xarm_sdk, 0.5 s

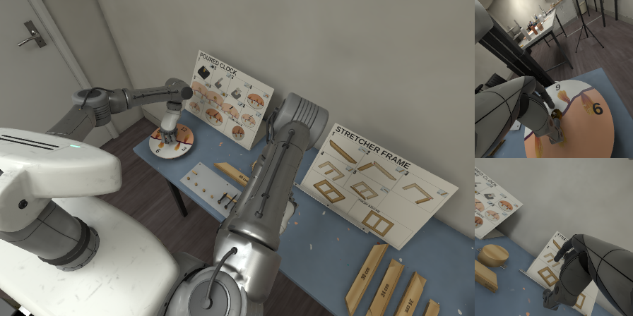R 457 -231 192, 52 -9 -85, 84 -11 53, 41, tips 12 11 130, 16 90 132, 6 47 80, -11 44 72. L 599 353 50, 0 0 -100, 98 19 0, 12, tips 16 -30 122, 18 -71 123, 7 -47 75, -11 -44 67. Base. Camera 65 -276 1004, 50 27 -82, 47 -88 -1
right.set_servo_cartesian([457.2, -230.7, 192.0, 148.3, 1.0, 81.7])
right.set_gripper_position(339)
right.move_thumb(12.4, 11.0, 130.3)
right.move_index(16.4, 90.5, 131.8)
right.move_middle(6.3, 46.6, 80.5)
right.move_ring(-11.0, 43.6, 71.7)
left.set_servo_cartesian([599.0, 353.1, 49.7, 180.0, -0.1, 100.7])
left.set_gripper_position(102)
left.move_thumb(16.4, -30.3, 121.7)
left.move_index(18.1, -70.8, 123.0)
left.move_middle(7.2, -47.1, 75.0)
left.move_ring(-10.8, -43.9, 66.9)
base.move(0.0, 0.0, 0.0)

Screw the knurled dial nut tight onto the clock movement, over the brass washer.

right.set_servo_cartesian([457.5, -229.9, 192.0, 148.3, 1.0, 81.7])
right.set_gripper_position(338)
right.move_thumb(12.0, 11.0, 130.3)
right.move_index(16.9, 90.4, 131.4)
right.move_ring(-11.0, 43.6, 71.8)
left.set_servo_cartesian([599.4, 354.9, 49.5, 180.0, -0.1, 164.2])
left.set_gripper_position(129)
left.move_thumb(15.9, -28.2, 121.7)
left.move_index(17.6, -72.8, 123.0)
left.move_middle(6.7, -47.1, 79.5)
left.move_ring(-10.8, -43.5, 71.2)
base.move(0.0, -0.1, 0.0)
